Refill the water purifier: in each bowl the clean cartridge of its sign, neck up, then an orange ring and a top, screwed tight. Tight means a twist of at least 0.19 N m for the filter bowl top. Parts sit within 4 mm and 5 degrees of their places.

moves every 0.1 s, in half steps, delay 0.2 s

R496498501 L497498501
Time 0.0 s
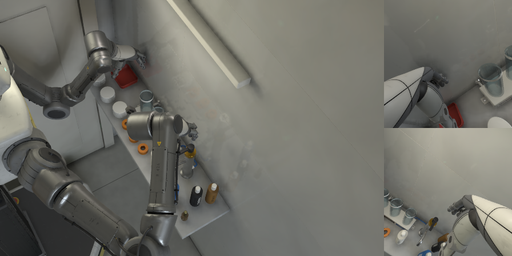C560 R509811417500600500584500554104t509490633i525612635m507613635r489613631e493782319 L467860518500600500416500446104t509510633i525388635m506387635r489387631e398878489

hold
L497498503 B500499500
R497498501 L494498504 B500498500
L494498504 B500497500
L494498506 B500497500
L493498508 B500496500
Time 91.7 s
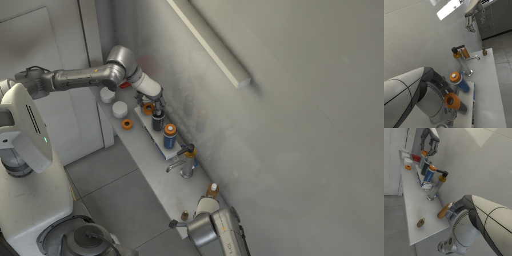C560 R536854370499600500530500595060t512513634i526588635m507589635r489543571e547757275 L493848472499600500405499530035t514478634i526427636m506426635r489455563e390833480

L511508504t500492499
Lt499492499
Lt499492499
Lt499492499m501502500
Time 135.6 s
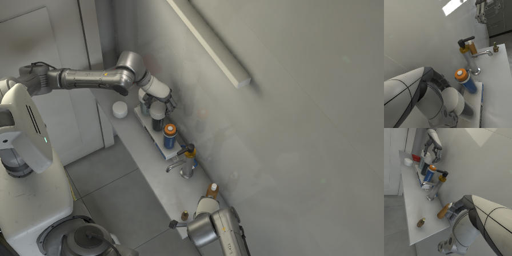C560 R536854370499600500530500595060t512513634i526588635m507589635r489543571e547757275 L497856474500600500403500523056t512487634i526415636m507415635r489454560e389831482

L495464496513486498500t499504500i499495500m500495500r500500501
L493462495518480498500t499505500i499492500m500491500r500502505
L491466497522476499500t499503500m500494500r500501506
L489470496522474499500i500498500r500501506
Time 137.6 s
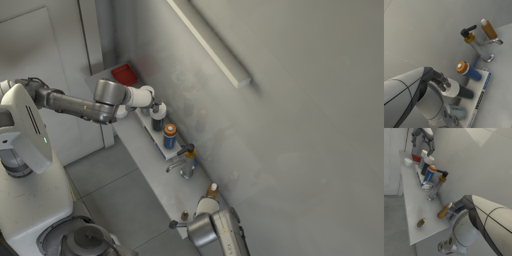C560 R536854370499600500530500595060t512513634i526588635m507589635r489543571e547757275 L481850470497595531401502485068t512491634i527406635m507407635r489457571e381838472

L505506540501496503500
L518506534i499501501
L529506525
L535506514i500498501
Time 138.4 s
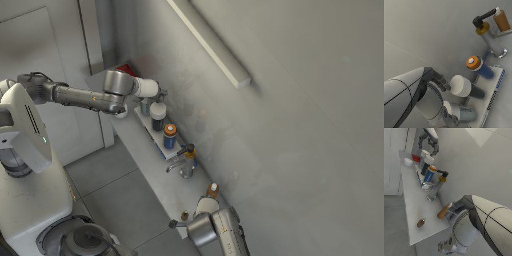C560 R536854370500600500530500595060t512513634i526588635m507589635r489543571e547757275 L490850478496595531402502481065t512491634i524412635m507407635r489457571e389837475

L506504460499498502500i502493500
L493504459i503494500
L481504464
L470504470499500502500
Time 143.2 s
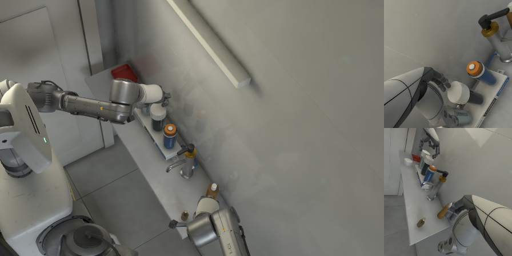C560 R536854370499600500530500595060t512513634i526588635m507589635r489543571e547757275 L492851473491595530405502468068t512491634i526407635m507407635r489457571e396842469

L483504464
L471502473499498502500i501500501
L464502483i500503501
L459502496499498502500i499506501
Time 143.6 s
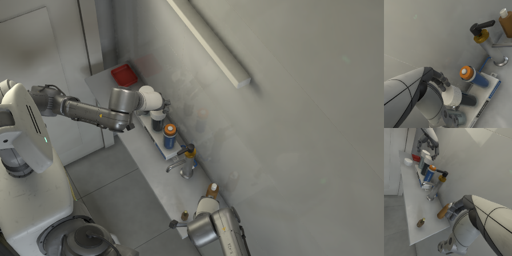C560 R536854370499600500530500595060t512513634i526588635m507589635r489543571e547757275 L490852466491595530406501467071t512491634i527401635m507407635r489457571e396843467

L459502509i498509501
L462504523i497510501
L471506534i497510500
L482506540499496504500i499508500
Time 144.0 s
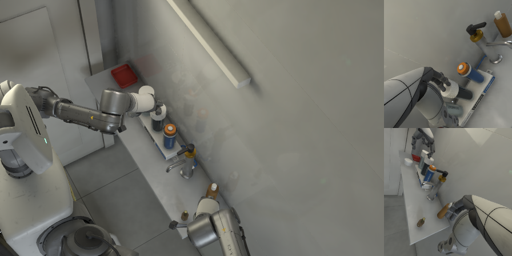C560 R536854369499600500530500595060t512513634i526588635m507589635r489543571e547757275 L483851467491595530406502467070t512491634i526404636m507407635r489457571e389843467

L494506540i499506500
L508506539
L518506534501496503500
L527506526
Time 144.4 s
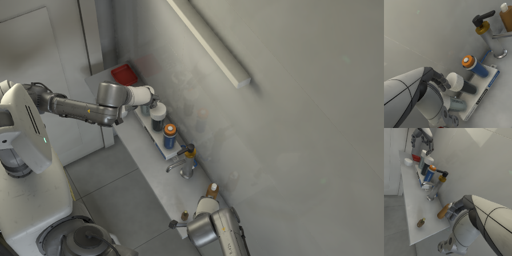C560 R536854370499600500530500595060t512513634i526588635m507589635r489543571e547757275 L481851474491595529406501465066t512491634i525411635m507407635r489457571e386841469

L533506516i500498500
L535504502499498502500i501495500
L536504489i502492500
L528504476i503491501
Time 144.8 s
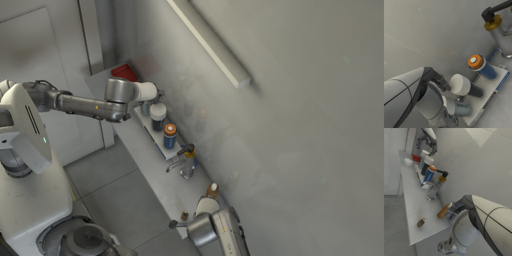C560 R535854370500600500530500595060t512513634i526588635m507589635r489543571e547757275 L488852477490595529407501463064t512491634i524415635m507407635r489457571e392841470

L518504468499498502500i503491501
L506504470i503492500
L499502478i503494500
L498488489494496498500i503497500e513500500
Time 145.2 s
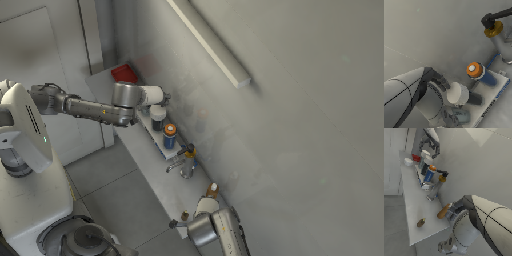C560 R536854370499600500530500595060t512513634i526588635m507589635r489543571e547757275 L492852472489595529408501462068t512491634i524406636m507407635r489457571e398843468

L503474499491490497500i503500500
L515474512486482493500i500503500
L524486517482478490500i499503500
L521504518481476487500i498503500
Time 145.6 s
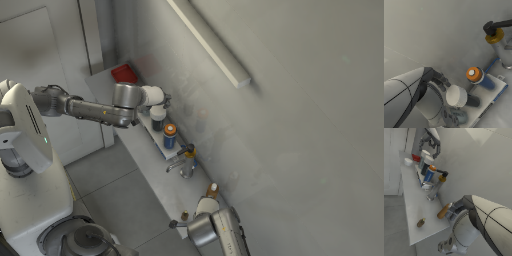C560 R536854370499600500530500595060t512513634i526588635m507589635r489543571e547757275 L493849471490597523411501455069t512491634i527404635m507407635r489457571e402843467

L514518513481476487500
L503530510481476487500
L498536506481476487500
L495536502486480491500
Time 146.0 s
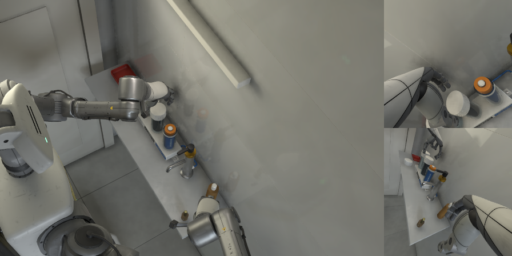C560 R536854370499600500530500595060t512513634i526588635m507589635r489543571e547757275 L497852474496600508420501441068t512491634i525407635m507407635r489457571e403846461

L497530501491488495500
L498518499497494497500
hold
hold
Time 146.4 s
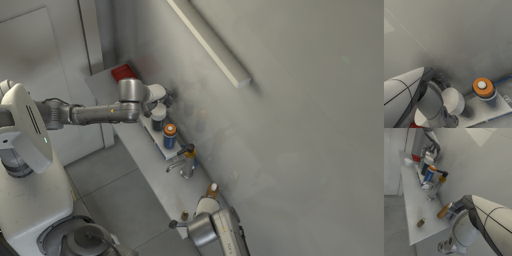C560 R536854370499600500530500595060t512513634i526588635m507589635r489543571e547757275 L497858474500600500426500433068t512491634i525407635m507407635r489457571e400849456

hold
L497498501500502500500t501497500i500504500m500503500
Lt501495500i500505500m500505500
L498498499500502500500t501495500i500505500m500505500
Lt501495500i500505500m500505500
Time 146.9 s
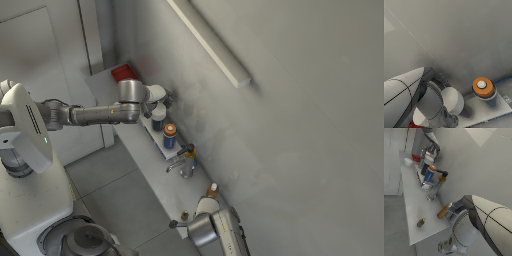C560 R536854370499600500530500595060t512513634i526588635m507589635r489543571e547757275 L497858474500600500426500433062t512489634i525411635m507410635r489457571e400849456

Lt501496500i500505500m500505500
Lt501496500i501500500m500505500
Lt500496500i500502500m500502500
L496500501500504500500t501486498i499507499m500506498r500500498
L496500501500528500500t502477496i499512498m500511497r500500497
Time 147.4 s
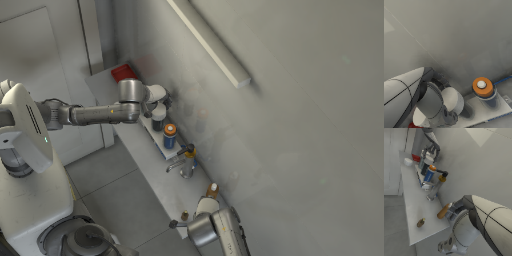C560 R536854370499600500530500595060t512513634i526588635m507589635r489543571e547757275 L497858474500600500425500433055t513485634i526414635m507414636r489457571e400849456

L497500501500552500500t502475495i499513498m500512497r500500497
L497498501500572500500t502474495i499514498m500514497r500500497
L497498501498580499500t502474495r500500497
L497498501498580499500t502474495i499514498r500500497
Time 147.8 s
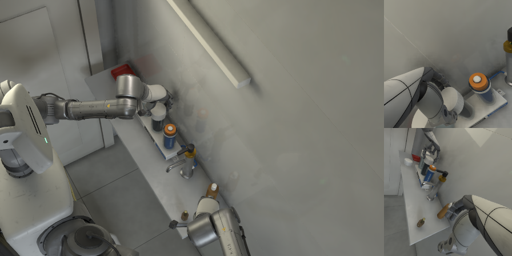C560 R536854370499600500530500595060t512513634i526588635m507589635r489543571e547757275 L497858474500600501409500459051t513483634i526415635m506415635r489457568e394845464

L498498499499570497500t502474495r500500497
L498498499499546497500t502474495r500499497
Lt501474495i499515498r500499497
Lt501474495m502511497
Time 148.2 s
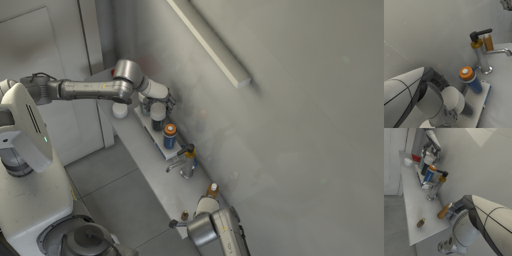C560 R536854370499600500530500595060t512513634i526588635m507589635r489543571e547757275 L497858475500600501400500503050t513482634i525415635m505417635r489456564e389836476

Lt501474495r500499498
Lt501481497i500512499m501508498
L498498493500506500500t500493499i500504499m500503499r500500501
L498498493500508500500t500501500i500499500m499500500
Lm501500500
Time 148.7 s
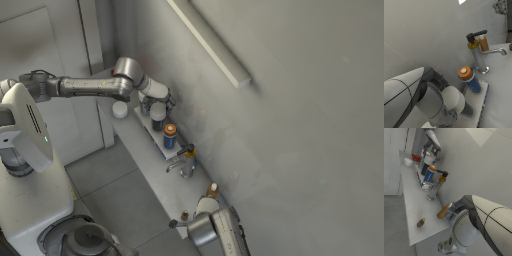C560 R536854370499600500530500595060t512513634i526588635m507589635r489543571e547757274 L497858475501600501400501504051t513482634i524414635m505417635r489455561e388836476

Lm501500500
Lt500501500i500499500m501500500
L498494499t500502500i500497500m500498500
L496482501t499507500i500494500m501493500r500501502
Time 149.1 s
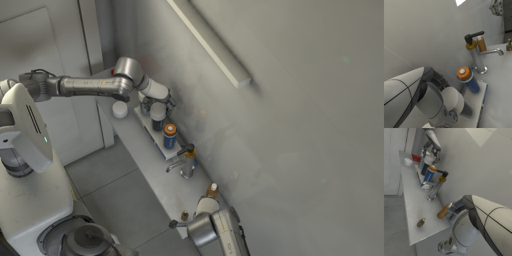C560 R536854370499600500530500595060t512513634i526588635m507589635r489543571e547757274 L497858474501600501400500507055t513485634i524413635m505415635r489455562e388835477

L490464503500498500500t499509500i501491500m501488500r500501505
L475446510500492500500t498510500i501490500m501489500r500501506
L459432522500486500500m501493500r500500506
L439432534500478500500i500497500
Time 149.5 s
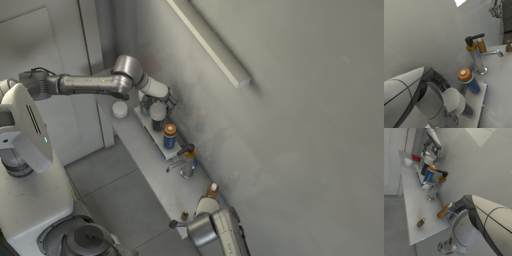C560 R536854370499600500530500595060t512513634i526588635m507589635r489543571e547757275 L496854474501600501400501506072t511493634i525404635m506405636r489456566e388833479

L424442541499474502500i501500500
L413458548497470501500i500501500r500500501
L410474551500466500500
L410500551500464500500
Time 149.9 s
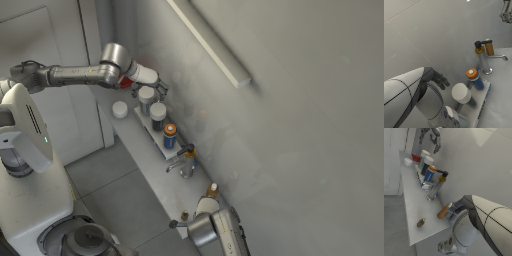C560 R536854370499600500530500595060t512513634i526588635m507589635r489543571e547757275 L483841481501600501400501490081t511498634i526400635m506401635r489456571e376828482

L413524548499464502500
L429556539499464502500
L448580528501462503500
L466598518501464503500
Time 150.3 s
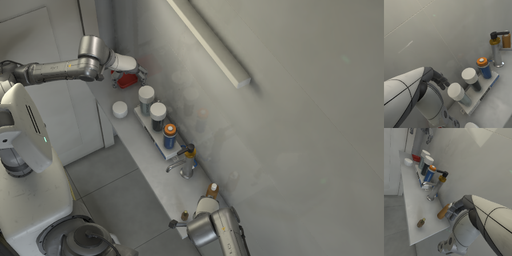C560 R535854370499600500530500595060t512513634i526588635m507589635r489543571e547757275 L466842491501600500406501466081t511498634i525400635m506400635r489456571e360829475

L477606511502466501500
L485608507502468501500
L490608503502472501500
L494596500500478500500
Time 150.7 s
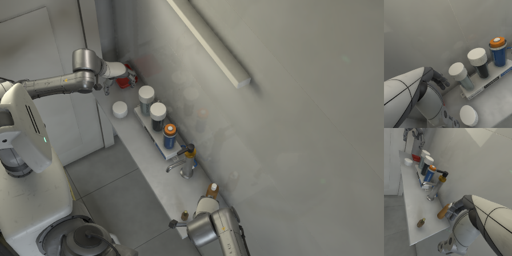C560 R536854370499600500530500595060t512513634i526588635m507589635r489543571e547757275 L459862495501600500417500444081t511498634i525400635m506400635r489456571e356839459

L496582499500486500500
L499562497502492501500
L498542499
L498520499
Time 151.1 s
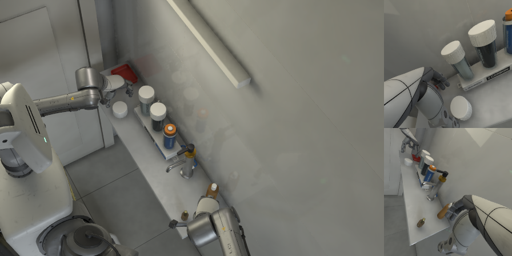C560 R536854370499600500530500595060t512513634i526588635m507589635r489543571e547757275 L458880496500600499426500433081t511498634i525400635m506400635r489456571e358845449

hold
hold
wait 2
L499500497
hold
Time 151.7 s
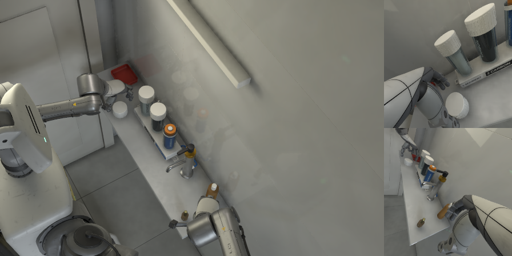C560 R536854370499600500530500595060t512513634i526588635m507589635r489543571e547757275 L458884496500600500426500432081t511498634i525400635m506400635r489456571e358846448

hold
hold
L499510497t500498500i500504500m500503500
L499520497t501496500i500505500m500505500
L498530499i500505500
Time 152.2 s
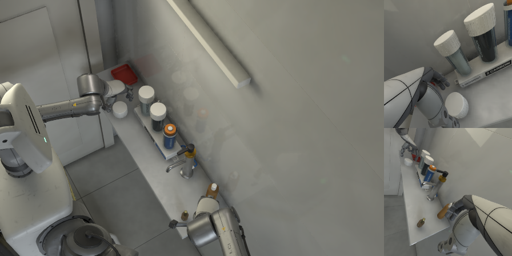C560 R536854370499600500530500595060t512513634i526588635m507589635r489543571e547757275 L458885495500600500426500432080t511497634i525402635m506401635r489456571e358846447

L500530500t501496500i500505500m500505500
L498528499t501496500i500505500m500505500
L498522499t501496500i500505500m500505500
L498512499t501496500i500505500m500505500
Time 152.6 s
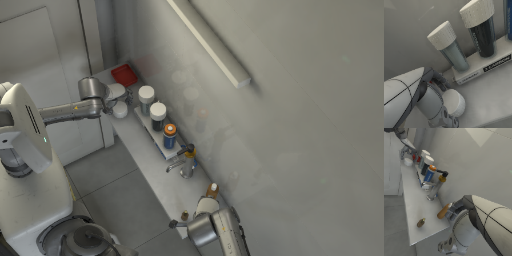C560 R536854370499600500530500595060t512513634i526588635m507589635r489543571e547757275 L458891495500600500426500432068t512492634i525409635m506408635r489456571e358847445

Lt501496500i500505500m500505500
Lt501496500i500505500m500505500
Lt501496500i500505500m500505500
Lt501496500i500505500m500505500
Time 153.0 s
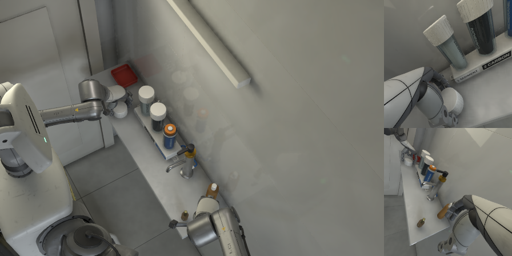C560 R536854370499600500530500595060t512513634i526588635m507589635r489543571e547757275 L458893495500600500426500432057t512487634i525415635m506414636r489456571e358848445

Lt500499500i501500500m500501500
Lt500493500i500502500m500502499r500500499
Lt501487499i499504499m500505498r500500497
Lt501484498i499507499m500507498
Lt501486498r500500497
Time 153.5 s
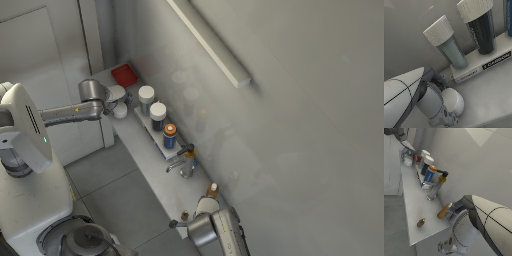C560 R536854370499600500530500595060t512513634i526588635m507589635r489543571e547757275 L458893495500600500426500432054t513486634i526417635m506416635r489456570e358848445

L498496499t501485498i499508499m500509498r500500497
L498482499t501485498r500500497
L498462499t501485498r500500497
L500434500t501485498r500499497
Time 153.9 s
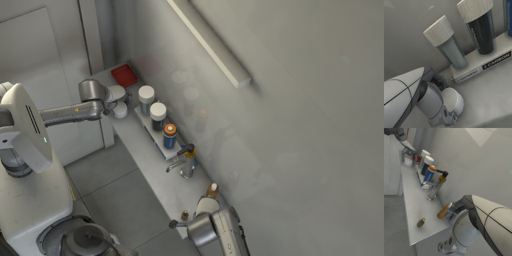C560 R536854370499600500530500595060t512513634i526588635m507589635r489543571e547757275 L458892495500600500426500432052t513485634i525417635m506416635r490456566e358848445

L503410499t501485498r500499497
L506396496t501485498r500499497
L508390494t501485498
L515388493t501485498r499499499
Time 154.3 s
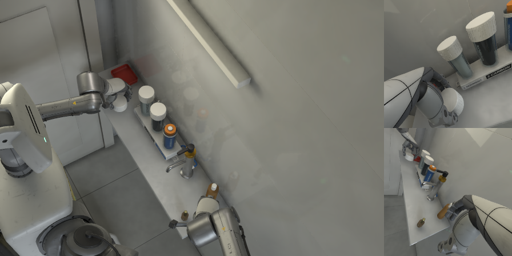C560 R536854370499600500530500595060t512513634i526588635m507589635r489543571e547757275 L459875495500600501426501432052t513486634i525418635m506416635r489455562e359845450

L523390489t501484498r499498499
L536396481t501484498
L551406475t501484498
L571432466t501485498
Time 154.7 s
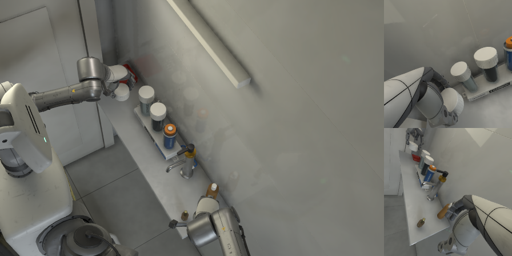C560 R536854370499600500530500595060t512513634i526588635m507589635r489543571e547757275 L464853493500600501426501432052t513486634i525418635m506416635r489453560e368843461

L587460458t501485498
L594482448t501484498
L593492441t500484498e602504500
L587500433498502499500t500485498
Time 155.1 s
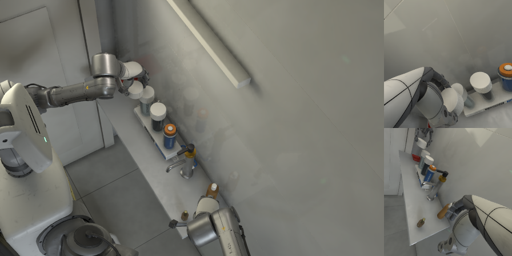C560 R536854370499600500530500595060t512513634i526588635m507589635r489543571e547757275 L481844485500600500426500432052t513486634i525418635m506416635r488453560e390844466

L581500427t500485498
L571502417t500485498
L565502412501500498500t500484498
L554506419t500484498
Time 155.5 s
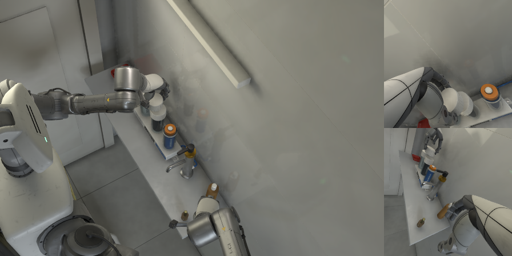C560 R536854370499600500530500595060t512513634i526588635m507589635r489543571e547757275 L498844471500600500426500433052t513486634i525418635m506416635r488453560e408845462

L543510430t500485498
L527516452t500485498
L514518473t500485498
L504512489t500484498
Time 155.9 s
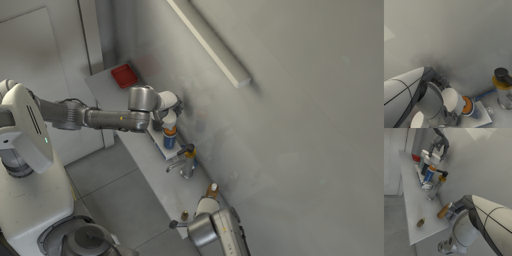C560 R536854370499600500530500595060t512513634i526588635m507589635r489543571e547757275 L508846456500600500426500433052t513486634i525418635m506416635r488453560e419847455

Lt500484498
Lt500485498
Lt500485498
Lt500485498
Lt500484498
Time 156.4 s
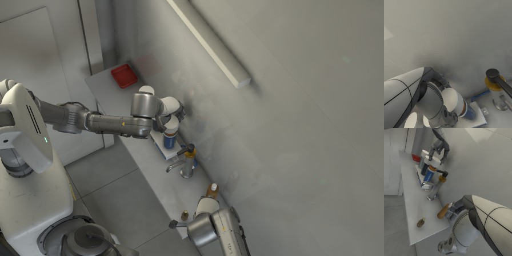C560 R536854370499600500530500595060t512513634i526588635m507589635r489543571e547757275 L509848455500600500426500433052t513486634i525418635m506416635r488453560e419847454

L495498502t500484498
Lt500485498
Lt500485498
Lt500485498
Lt500484498
Lt500484498
L497504501t500485498
L497514501t500485498e494500506
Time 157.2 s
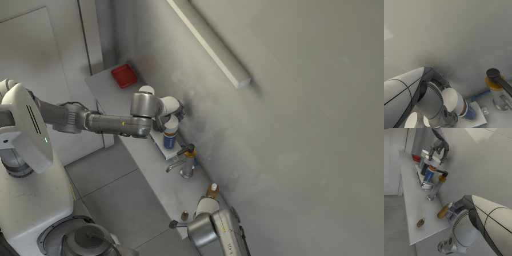C560 R536854370499600500530500595060t512513634i526588635m507589635r489543571e547757275 L509848455500600500426500433052t513486634i525418635m506416635r488453560e419847454

L499522502t500485498m500508499
L499524502t500485498
L498522499t500485498
L498518499t500485498
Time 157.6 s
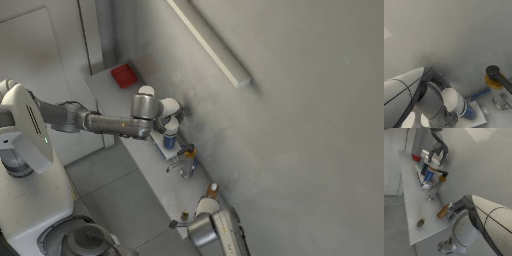C560 R536854370499600500530500595060t512513634i526588635m507589635r489543571e547757275 L509852455500600500426500433052t513486634i525418635m506416636r488453560e417848454

L498514499t500485498
L497512501t500485498
L497508501500518500500t500485498
L497504501500550500500t500485498
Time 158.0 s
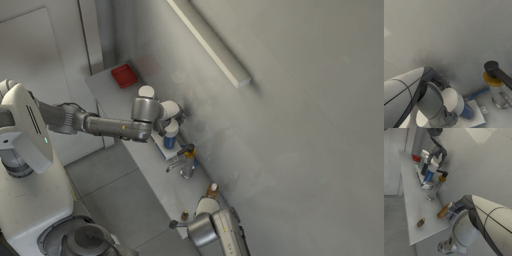C560 R536854370499600500530500595060t512513634i526588635m507589635r489543571e547757275 L509856455500600500426500433052t513486634i525418635m506416636r488453560e415849453

L496502501500578500500t500485498
L495502502498594499500t500484498i500507499e450450595
L495500502498598499500t500484498
L495500502498592499500t499484498
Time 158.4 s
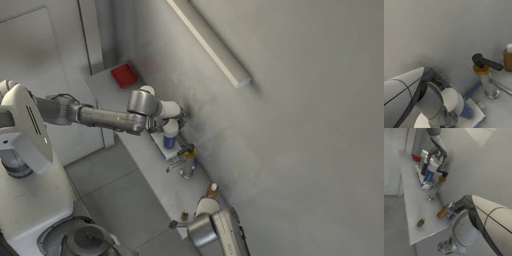C560 R536854370499600500530500595060t512513634i526588635m507589635r489543571e547757275 L509856455500600501404500474052t513486634i525418635m506417636r488453560e407843466

L497500503498570499500t499485498
L497500503498536499500t499485498
Lt500485498
Lt500484498
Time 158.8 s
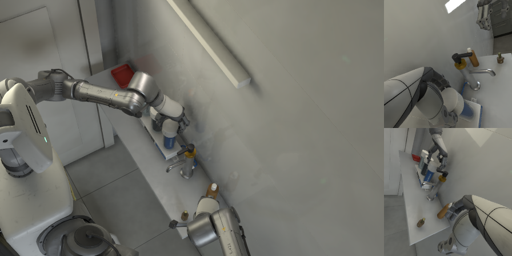C560 R536854370499600500530500595060t512513634i526588635m507589635r489543571e547757275 L509856455500600500402500522052t513486634i526418635m507416636r488453560e403833479

Lt500484498
Lt500492499i499504499m500504499
L497500503500502500500t500501500i500501500m500501500
Li500499500m500499500
L497498503500502500500
L497488501502498501500t500501500i500499500m500499500
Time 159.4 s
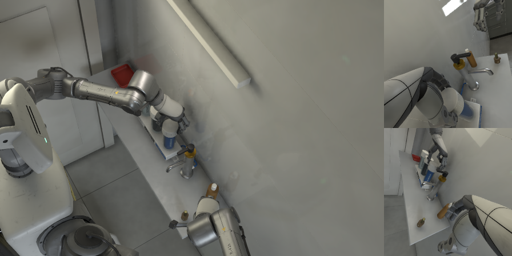C560 R536854370499600500530500595060t512513634i526588635m507589635r489543571e547757275 L509856455500600500403500523055t512487634i526417635m507416636r488453560e403833480

L496474501508492501500i500499500m500499500
L494466498513486498500t499504500i500495500m500495500
L493464495518480498500t499505500i499491500m500493500r500502505
L491466497522476499500t500503500i499492500r500501505
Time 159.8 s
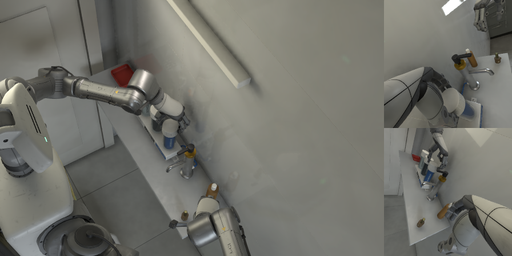C560 R536854370499600500530500595060t512513634i526588635m507589635r489543571e547757275 L509853455500600503402499519058t512488634i527414635m507414636r488453560e405832480

L488468498523476500500i499497500r500501506
L482480498522476499500t500499500r501501506
L475494500522474499500
L474510502520478498500i500501500r500501503
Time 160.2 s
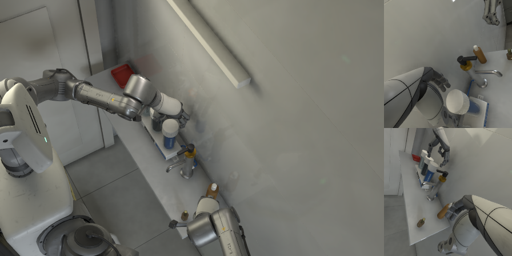C560 R536854370499600500530500595060t512513634i526588635m507589635r489543571e547757275 L507847456499598518400499503069t512492634i525406635m507407636r489455566e409834477

L481522500517484500500r500501502
L489522494511490500500
L496512486504494499500
L495504477502496501500
